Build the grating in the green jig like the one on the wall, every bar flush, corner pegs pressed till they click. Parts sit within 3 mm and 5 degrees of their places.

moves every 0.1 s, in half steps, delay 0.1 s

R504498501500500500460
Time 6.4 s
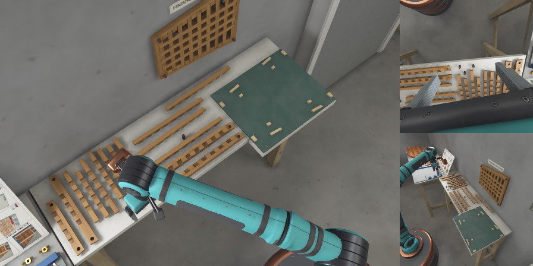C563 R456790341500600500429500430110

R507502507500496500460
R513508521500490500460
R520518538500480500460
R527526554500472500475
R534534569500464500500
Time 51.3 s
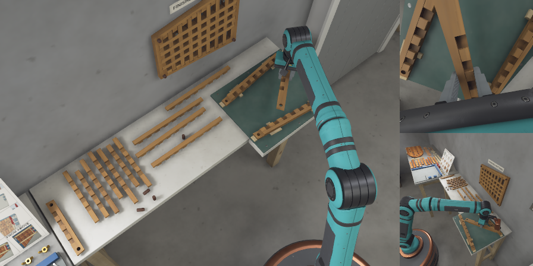C563 R579834486500600500401500515030

R552498530500452498500
R552498530500452498500
R552502530500452500500
R549506531500452500500
R549508531500452500500
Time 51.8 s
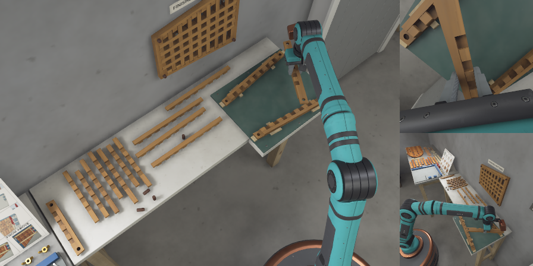C563 R589835493500600500402500481030

R550510529500452500500
R546518527500452500500
R540524524500454500500
R532528516500460500500
R521528510502466500500
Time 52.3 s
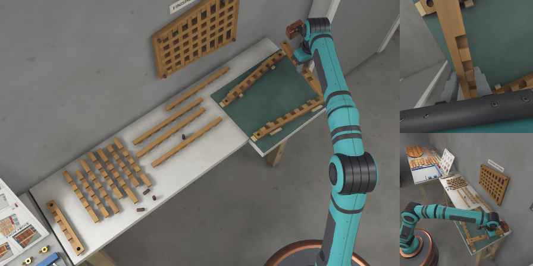C563 R598840498500600500413500450030

R511528504500474500500
R506524501500482500500
R502516500500490500500
hold
hold
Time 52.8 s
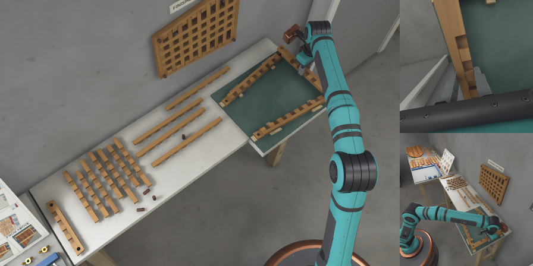C563 R600845500500600500421500439030

R501496496
hold
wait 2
R500506498
R500516498
R500522498
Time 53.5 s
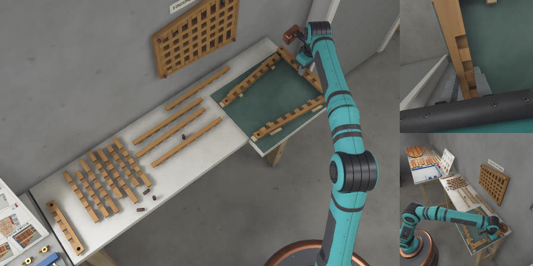C563 R600846499500600500421500439030

R498520498
R498514498
R499510496
R499510496
R499510496
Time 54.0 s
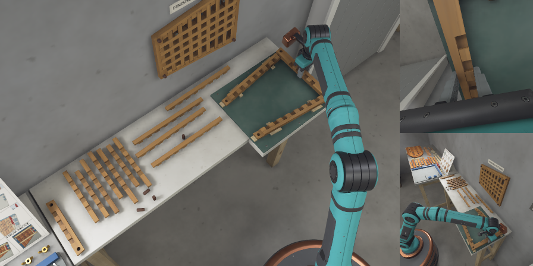C563 R600850499500600500421500439030

R498508498
R500504498
hold
R500500498
R500500498502498500500
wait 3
R500500498502500500510
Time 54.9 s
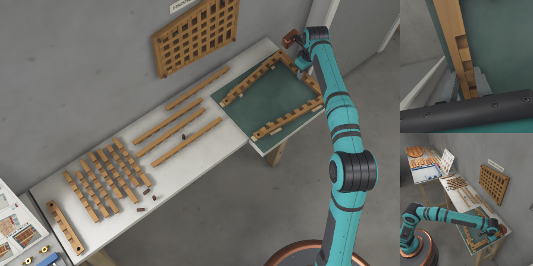C563 R600851499500600500421500439030

hold
hold
hold
hold
hold
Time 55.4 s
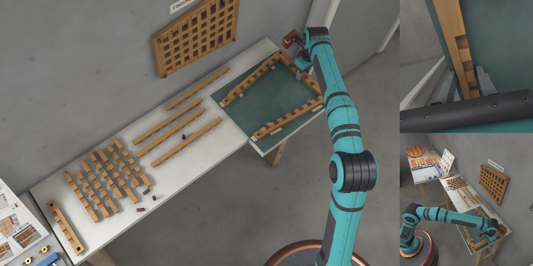C563 R600852499500600500421500439040

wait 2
R498486498
R499468496
R495444493500496500500
R486422487500492500500
R463416471500488500490
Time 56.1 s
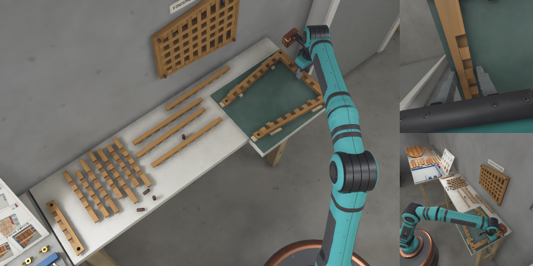C563 R599847499500600500421500438040

R432424451500482500500
R405444432500480500500
R389466419500478500500
R381482414500476500500
R378490411500476500500
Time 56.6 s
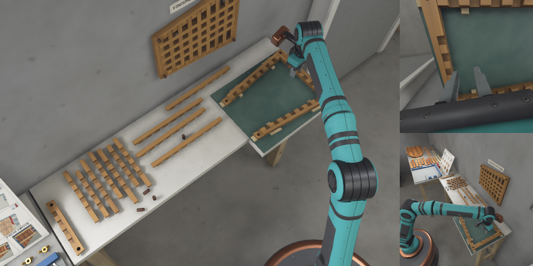C563 R583835488500600500430500429030

R378494411500476500500
R378496413500476500500
R378496413500476502500
R378498413500476502500
R378498411500478502500
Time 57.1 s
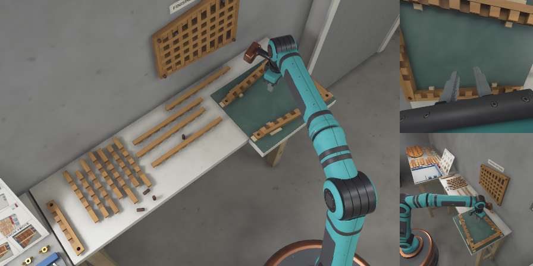C563 R559834471500600501443501418030

R376498411500478500500
R376496411500478500500
R376496412500476502500
R378496413500476502500
R378496413500476502500
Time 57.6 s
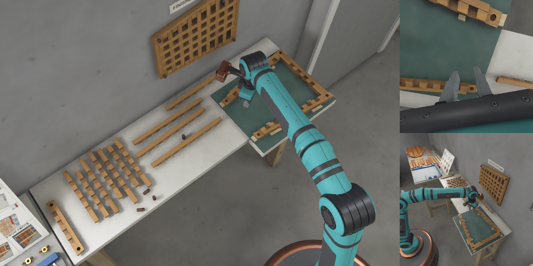C563 R534835453501600501457501410030

R378498411498476502500
R376498411498476502500
R378498411500476500500
R376496412500478500500
R378496413500478502500
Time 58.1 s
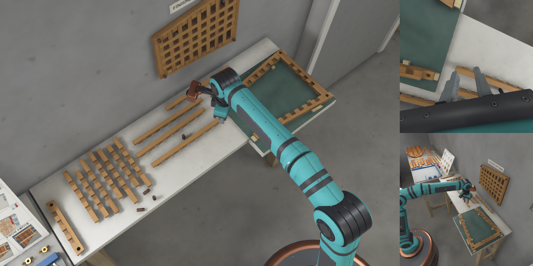C563 R509835435501600500473501404030

R378496413500478502500
R378498413500476502500
R376498412500476502500
R376498412500476502500
R378498413498476502500
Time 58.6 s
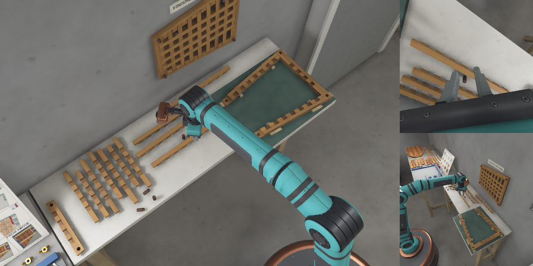C563 R484834417500600501489501401030

R378498413498476500500
R378498413500476500500
R378498413500476502500
R378498413500478502500
R377498415498478502500
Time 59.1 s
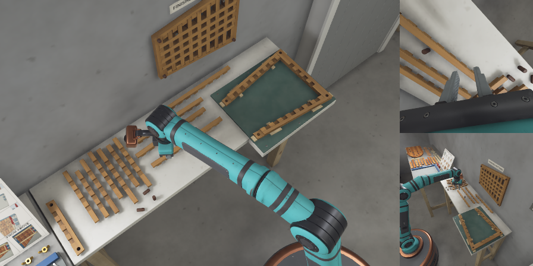C563 R459835400500600501507501400030

R377498415498478502500
R377498415500476502500
R380498413500476502500
R380498413500476500500
R380498413500476500500
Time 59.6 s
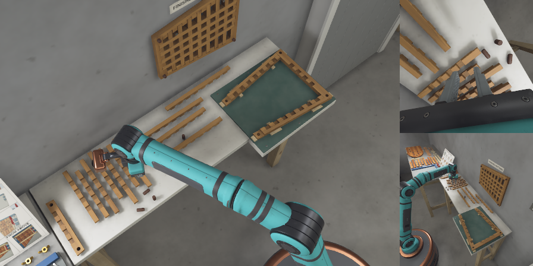C563 R434834382500600501523501403030

R379498415500476500500
R379498415498476502500
R379498415498478502500
R379498415498478502500
R380498413500476500500
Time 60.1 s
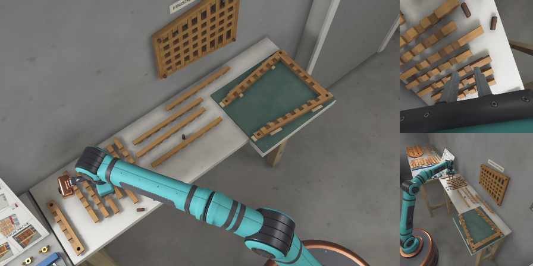C563 R409835365500600500539500408030

R380498413500476500500
R381500414500476502500
R383502416500478502500
R394506422500480502500
R407514432500482500500
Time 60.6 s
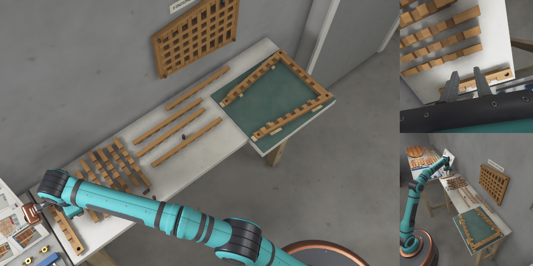C563 R384835347500600501553500415030

R428522448498484500500
R451530465498488500500
R475528481
R492518490500496502500
hold
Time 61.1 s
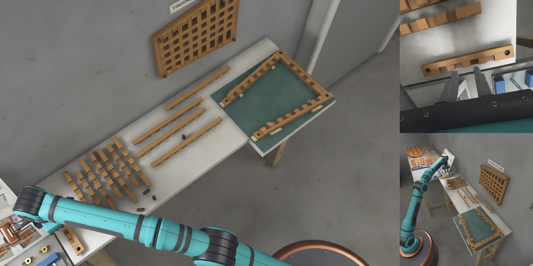C563 R372840338501600500561500421030

R502498498
hold
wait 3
R506496501
hold
hold
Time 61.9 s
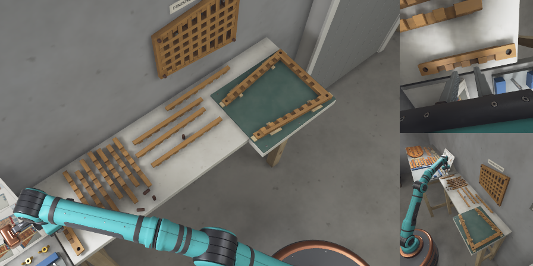C563 R372841338500600500561500421030

R504496501
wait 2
R504510501
R502526500
R502542500
R502548500
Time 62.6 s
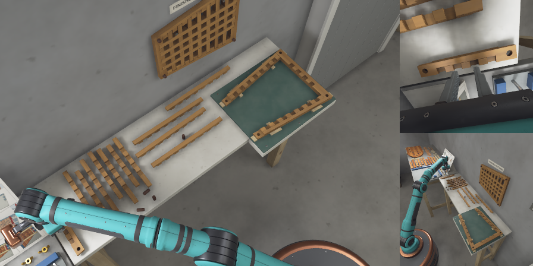C563 R372844338500600500561500421030

R502544500
R502534500
R502520500
hold
hold
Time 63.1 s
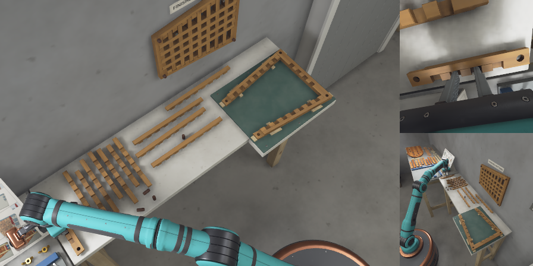C563 R372852338500600500561500421030

R504498501500500500470
hold
hold
hold
hold
hold
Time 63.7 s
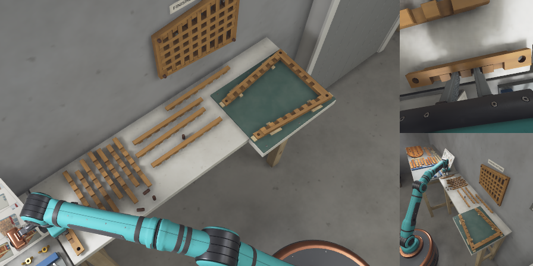C563 R372852338500600500561500421020

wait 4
R502476500
R502456498500502500500
R506432499500510500500
R516418499500520500500
R540418501500532500500
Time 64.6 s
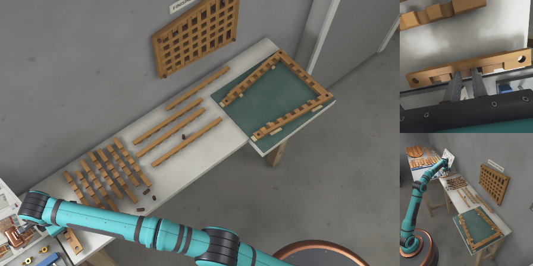C563 R372845338500600500559500419020

R570428505500542500500
R596448511500548500500
R610470520500550500500
R614486533500550500500
R612494545500550500500
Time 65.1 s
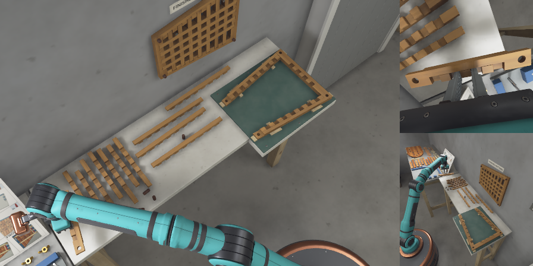C563 R387835341500600500532500405020

R608494552500552500500
R607496560500552500500
R607496562502552500500
R604496566502550500500
R604496566502550500500
